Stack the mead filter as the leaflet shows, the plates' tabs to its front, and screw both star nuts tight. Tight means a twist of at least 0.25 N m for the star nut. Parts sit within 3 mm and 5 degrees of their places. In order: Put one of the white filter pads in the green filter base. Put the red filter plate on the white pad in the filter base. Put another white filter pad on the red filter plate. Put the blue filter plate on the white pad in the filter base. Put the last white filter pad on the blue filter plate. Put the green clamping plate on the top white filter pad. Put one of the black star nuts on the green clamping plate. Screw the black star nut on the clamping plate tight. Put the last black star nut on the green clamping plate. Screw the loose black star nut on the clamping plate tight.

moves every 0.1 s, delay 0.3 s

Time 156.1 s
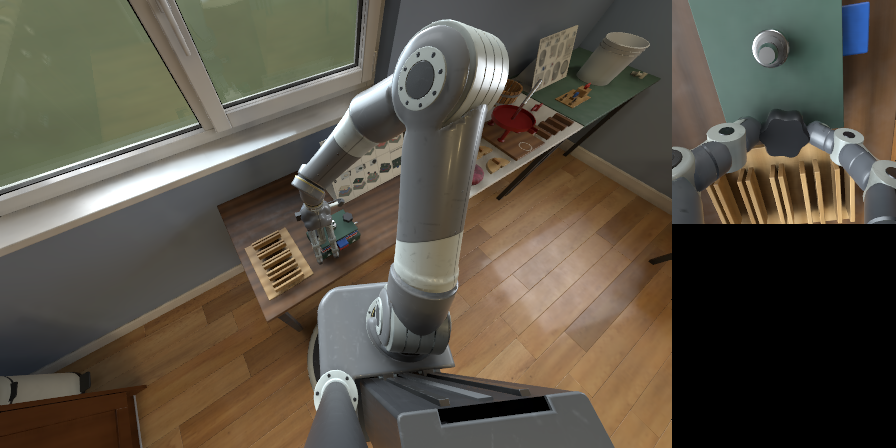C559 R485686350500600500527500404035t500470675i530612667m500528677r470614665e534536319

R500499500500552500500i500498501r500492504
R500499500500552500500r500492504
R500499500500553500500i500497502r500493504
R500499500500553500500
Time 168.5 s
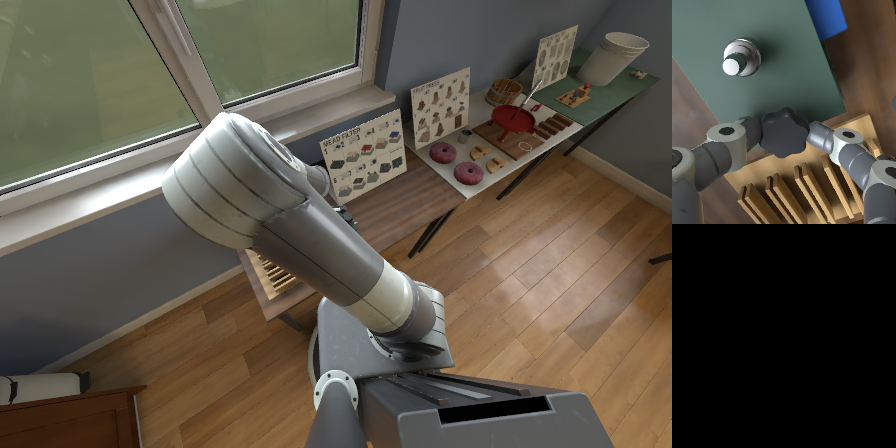C559 R485686350500600500504500400034t500470675i530594676m500528677r470594676e479543285

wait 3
Rt500514496m500479493
Rt500499500m500499500
Rt500498500m500501500
Rt500497500m500502500
Rt500497500m500503500
Rt500497500
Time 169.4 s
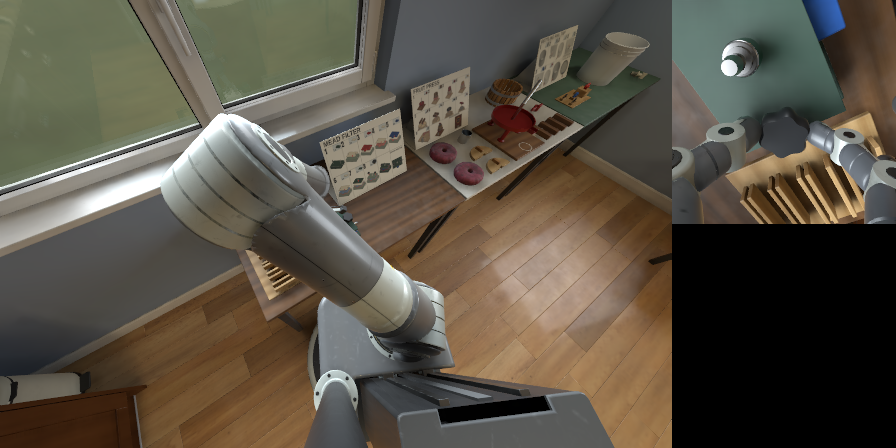C559 R485686350500600500504500400037t500469676i530594676m500529678r470594676e478543285

Rm500502500
Ri500512494m500502500r500511494
Rt500499500i500517491m500502500r500520489
Rt500499500i500521488
R501499499500490500500t500499500i500519487r500515490
R501499500500473500500r500512491
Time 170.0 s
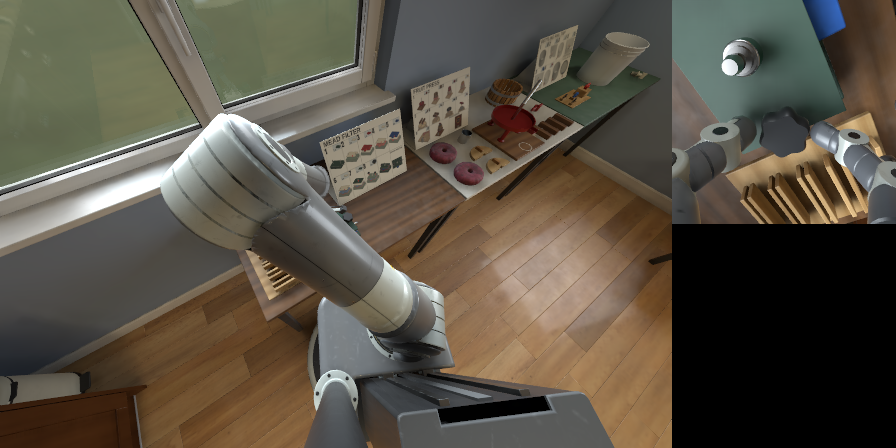C559 R485686350500600500504500400045t500465676i530599674m500533678r470599674e478543285

R500498500500459500500i500509493r500510492
R500498500500451499500i500505496
R500498500500449500500r500504497
R500498500499448500500i500501499
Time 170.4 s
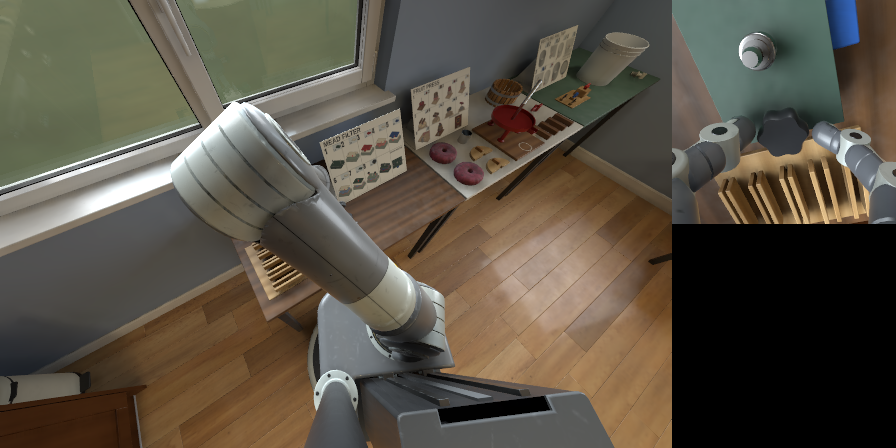C559 R485686350500600500532500405047t500464676i530620661m500534678r470619661e481541286

R500499500500448500500
R500499500500448500500
R500499500500448500500
R500500500500448500500
